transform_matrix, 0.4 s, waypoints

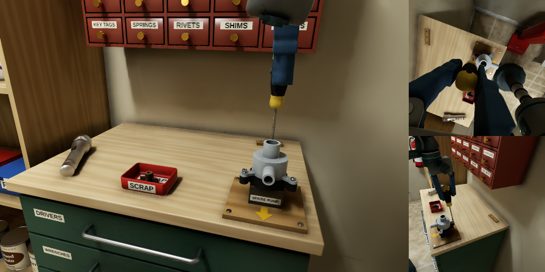R 421 -493 239, 11 -11 -99, -93 34 -14, 31. Camera 15 -307 284, 93 -13 -34, -13 -99 3
matrix: -0.349 -0.931 0.111 0.421 -0.935 0.337 -0.114 -0.493 0.068 -0.143 -0.987 0.239; gripper: 0.031

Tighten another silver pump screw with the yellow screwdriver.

matrix: -0.421 -0.901 0.104 0.421 -0.905 0.410 -0.111 -0.491 0.057 -0.141 -0.988 0.230; gripper: 0.000
